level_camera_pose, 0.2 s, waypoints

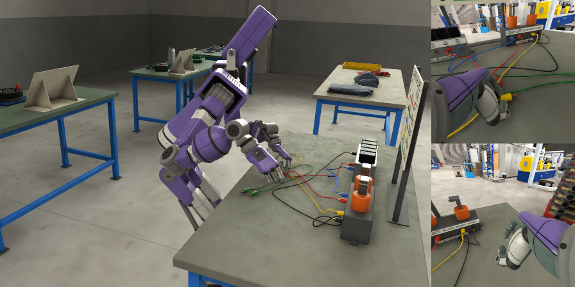R 225 561 1157, 46 87 20, 39 0 -92, 10, tips 18 29 106, 18 65 108, 6 43 74, -10 40 66. L 313 740 1601, -24 88 -40, -87 0 50, 2, tips 18 -34 106, 18 -58 107, 7 -44 68, -10 -41 61. Base. Camera 739, 1 35 94, 100 -3 0
R556640539546587520539500408010t500500500i500500500m500500500r500500500 L578685650476588460413500550002t500500500i500500500m500500500r500500500 B500500500

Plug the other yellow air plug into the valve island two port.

L578681651476588459413499550000t501487493i502513493m500500497r500499497
